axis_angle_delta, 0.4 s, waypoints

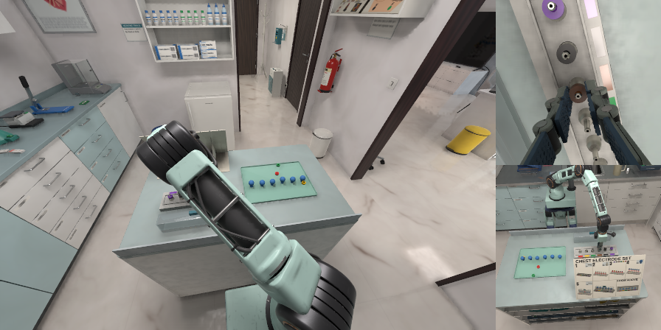R 548 322 927, 0 0 -100, 100 0 0, 21. Base. Camera 2 122 1572, 72 -11 -68, -16 -99 0

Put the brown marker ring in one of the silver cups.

position: 0.0 0.0 -0.5; gripper: 1.5
base: 0.0 -0.1 0.0
